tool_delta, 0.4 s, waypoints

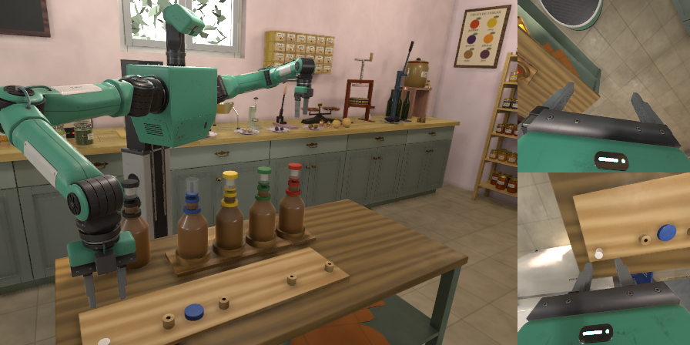R -279 443 564, 0 100 0, 85 0 52, 43. L 206 197 1581, 0 100 0, 41 0 91, 110. Base. Camera 578, 1 30 95, 100 -4 0

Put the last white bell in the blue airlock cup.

R485485567500499500500 L500500500 B500500500
